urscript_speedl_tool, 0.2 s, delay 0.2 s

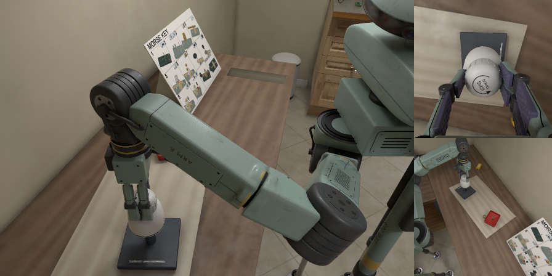R -129 494 403, 1 100 0, 1 0 -100, 53. Base. Camera 664, 0 63 77, 100 0 0

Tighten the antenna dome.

speedl(in_tool([0.000, 0.000, 0.000, 0.00, 0.00, 0.00]), a=5)
rq_move(86)
set_base([0.000, 0.000, 0.00])
